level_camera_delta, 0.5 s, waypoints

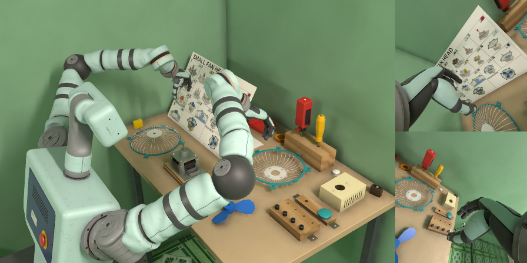R 127 695 1052, 0 100 0, 98 0 21, 44, tips 13 11 105, 20 67 106, 5 67 105. L -94 761 1464, -10 99 12, -68 2 -74, 38, tips 13 -5 105, 13 -75 106, 5 -37 62. Base. Camera 1006, -3 54 84, 100 5 0

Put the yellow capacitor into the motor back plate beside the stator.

R500500500t500500500i500500500m500500500 L413577572515512515479t501482498i501519498m500501498 B500500500
